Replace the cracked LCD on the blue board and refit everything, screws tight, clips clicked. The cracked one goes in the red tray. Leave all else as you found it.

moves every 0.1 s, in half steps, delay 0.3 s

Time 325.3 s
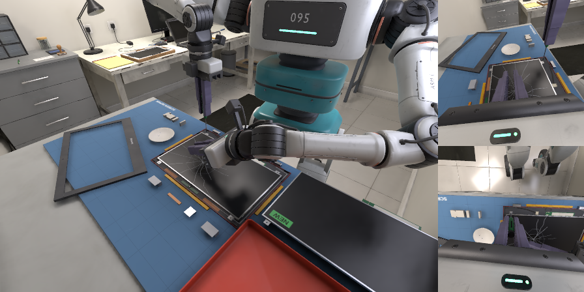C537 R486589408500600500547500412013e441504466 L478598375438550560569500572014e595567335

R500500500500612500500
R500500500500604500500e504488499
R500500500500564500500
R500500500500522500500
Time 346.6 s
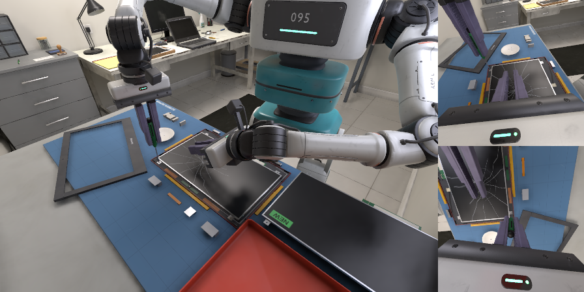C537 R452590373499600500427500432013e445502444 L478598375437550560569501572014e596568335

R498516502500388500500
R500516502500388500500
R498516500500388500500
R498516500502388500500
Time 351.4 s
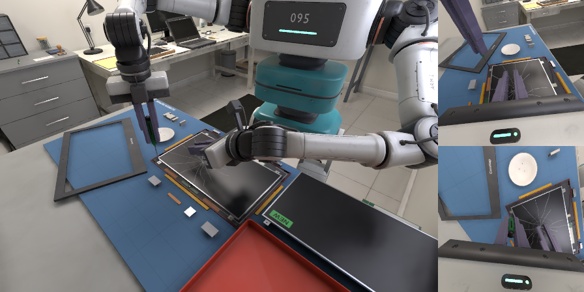C537 R452589372500600501600500505013e443509446 L478598375437550560570500572014e595568335

R500500500500610500500e505486495
R500500500500610500500
R500500500500610500500
R500500500500610500500
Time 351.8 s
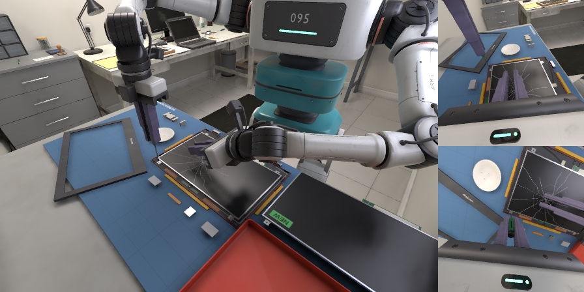C537 R452589372500600500571500429013e444506446 L478598375437550560569500572014e595568335

R500500500500610500500e508480497
R500500500500610500500
R500500500500608500500
R500500500500608500500
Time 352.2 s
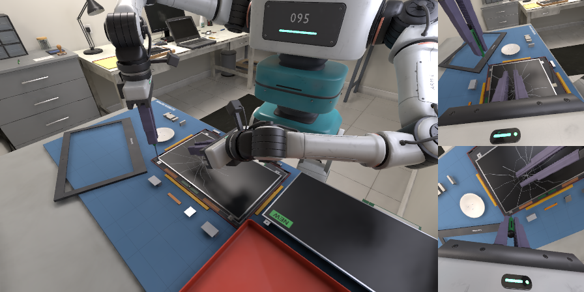C537 R452589372500600500496500400013e445503445 L478598375437550560569500572014e595568335

R500500500500610500500
R500500500500602500500
R500500502500564500500
R500498500500524500500
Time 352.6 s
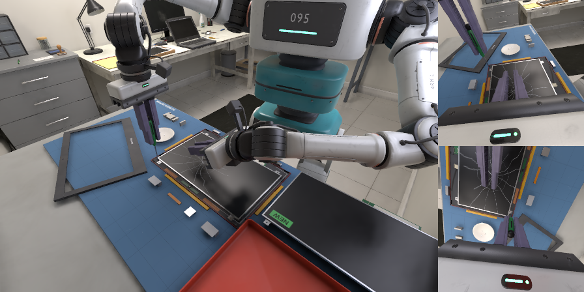C537 R452589372500600500424500435013e446500444 L478598375437550560569500572014e595568335

hold
R500500500
hold
hold
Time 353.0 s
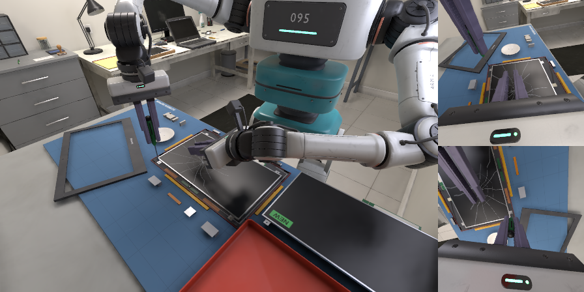C537 R452589372500600500408500460013e447499444 L478598375437550560570500572014e595568335

R500508500
R500516502500492500500
R500512500500454500500e498506498
R500506500500412500500e496510501
R500506500500394500500
R500506500500390498500
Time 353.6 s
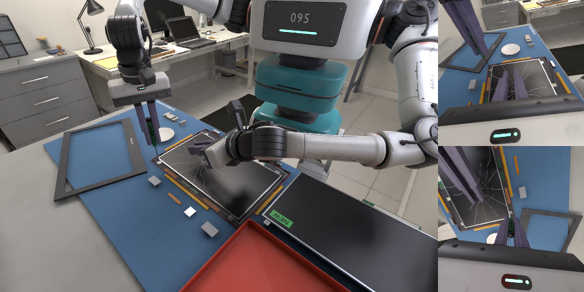C537 R452590373499600500411500454013e446500444 L478598375437550560570500572014e595568335

R500506500500388498500
R500506500500388500500
R500506500500390500500e494512503
R500506500500390498500
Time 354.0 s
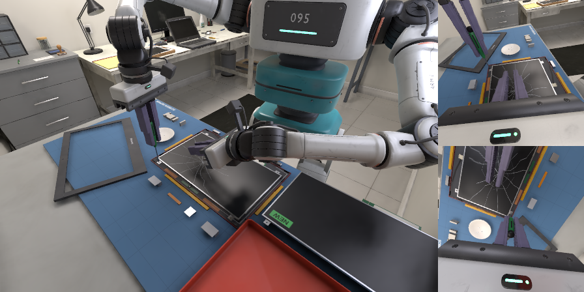C537 R452590373500600500470500405013e445504445 L478598375437550560569500572014e595568335

R500506500500388498500
R500506500500388500500
R500506500500390500500e496512503
R500506500500390500500
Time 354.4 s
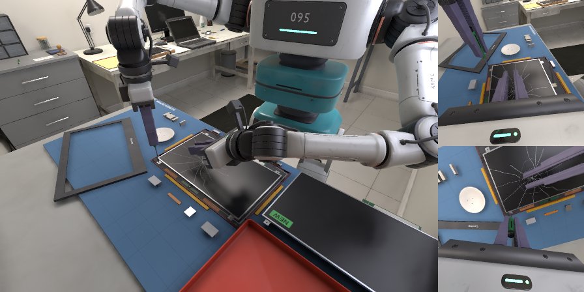C537 R452590373500600500550500413013e444506445 L478598375437550560569501572014e595568335

R500506502500388498500
R500506502500388498500
R500506500502390500500e498508500
R500506500502390500500
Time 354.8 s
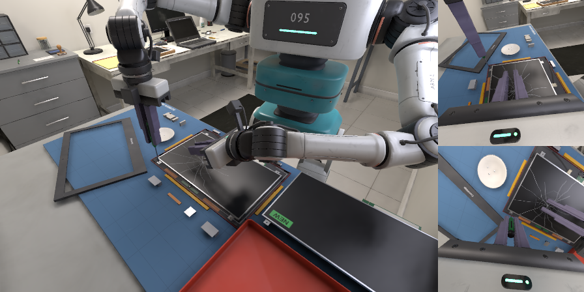C537 R452590373499600500598501478013e443509446 L478598375437550560569500572014e595568335

R500506500502388500500
R500506502500388500500
R500506502500388500500e498508500
R500506500502390498500
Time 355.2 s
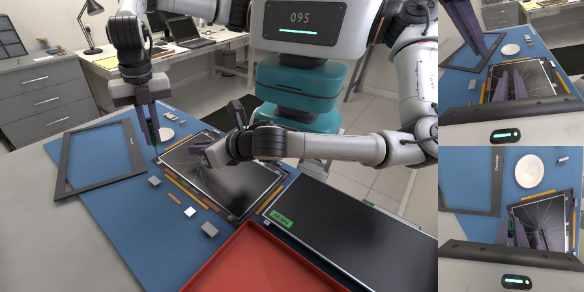C537 R452590372500600500582500557013e442511446 L478598375437549560569501572014e595568335

R498506500502390500500
R500506502500388500500
R500506502500388500500e498506502
R500506500502390500500
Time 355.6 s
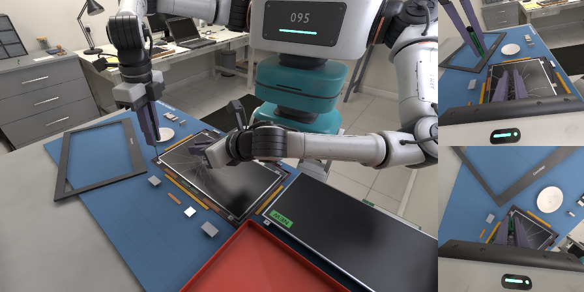C537 R452590372500600500514500599013e442513446 L478598375437550560569500572014e595568335

R500506500502390500500
R498506500500388500500
R498506500500388498500e498506502
R500506500500396500500
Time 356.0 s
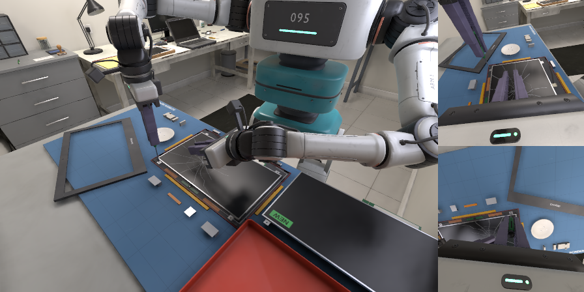C537 R452590373500600500436499577013e442514446 L478598375437550560569500572014e595568335

R500498500500436500500
R500492500500484500500
R500492500500542500500
R500496500500588500500
